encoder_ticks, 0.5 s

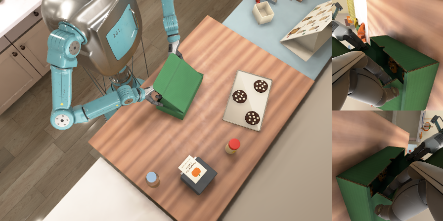R joints 10 50 -42 125 37 -39 -60, 390 -149 1004, 73 0 -68, -10 99 -10, 9, tips 16 30 124, 16 64 125, 6 44 73. L joints 14 38 -48 123 25 -47 -54, 394 81 1002, 74 0 -68, 9 99 10, 0, tips 19 -41 123, 20 -53 125, 7 -45 63. Torso joints 475. Base. Camera 674 -604 2250, -18 31 -93, 89 46 -2
2165,2618,1569,3466,2474,1599,1361,9,16,30,124,16,64,125,6,44,73,2212,2475,1497,3443,2331,1512,1436,0,19,-41,123,20,-53,125,7,-45,63,475,0,0,2048

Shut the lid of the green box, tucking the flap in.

2225,2868,1524,3518,2848,1785,1164,10,16,30,124,16,64,125,6,44,74,2215,2475,1496,3439,2335,1510,1435,0,16,-56,117,20,-35,116,7,-45,63,475,0,0,2048
